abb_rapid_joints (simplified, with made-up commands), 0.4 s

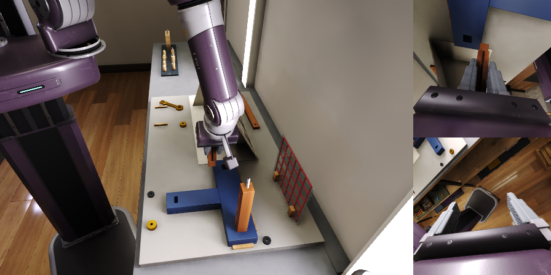R joints 12 -3 31 131 58 30 74, 321 -145 319, 16 40 -90, 67 -72 -21, 94. L joints 29 49 28 85 148 -39 -24, 319 420 133, -40 16 -90, -39 -92 1, 23. Torso joints 874. Base. Camera 749 143 602, -66 39 -64, 51 86 1
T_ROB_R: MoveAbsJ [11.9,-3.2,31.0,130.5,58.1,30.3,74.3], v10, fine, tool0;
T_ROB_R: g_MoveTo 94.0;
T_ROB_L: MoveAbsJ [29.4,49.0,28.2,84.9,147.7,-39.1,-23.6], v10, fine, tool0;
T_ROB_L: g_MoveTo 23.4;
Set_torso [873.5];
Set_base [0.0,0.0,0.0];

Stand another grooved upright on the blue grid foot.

T_ROB_R: MoveAbsJ [12.0,-3.2,31.0,130.6,58.0,30.4,74.2], v10, fine, tool0;
T_ROB_L: MoveAbsJ [29.5,60.2,22.2,72.6,146.2,-52.8,-25.3], v150, fine, tool0;
T_ROB_L: g_MoveTo 12.4;
Set_base [0.1,0.0,0.0];
